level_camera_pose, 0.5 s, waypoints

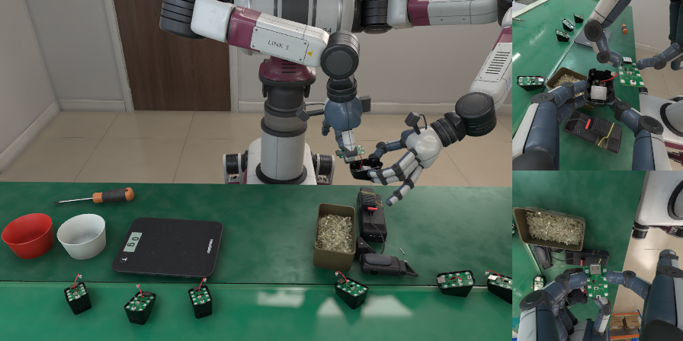R 203 469 745, 18 98 7, -9 -5 99, 25, tips 0 -24 129, 23 92 138, 0 19 130, -23 91 138. L 267 494 710, -82 56 -8, -15 -7 99, 29, tips 0 24 144, 23 -23 146, 0 -23 146, -23 -78 145. Camera 655, 0 57 82, 100 -1 0
R551617436518598507491495599025t500500500i500500500m500500500r500500500 L567623427418556492485493599029t500500500i500500500m500500500r500500500

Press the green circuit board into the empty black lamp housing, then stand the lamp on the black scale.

R551617431518598506490495599010t500503500m500496499 L567623427418556491485494599014t500481494i500517494m500517495
